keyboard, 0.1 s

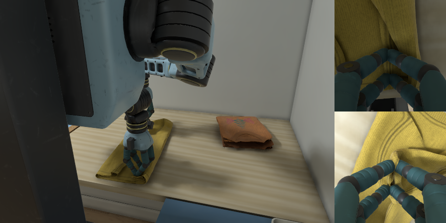R -106 397 908, 0 100 0, 97 1 25, 0, tips 20 -1 129, 19 11 133, -19 6 132, -19 -7 132. L -92 444 628, 0 100 0, 92 0 -40, 0, tips 18 2 131, 19 -7 133, -19 -5 132, -19 4 131. Base. Camera 465, -1 38 93, 100 2 0

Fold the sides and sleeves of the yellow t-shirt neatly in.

L> a1 r4
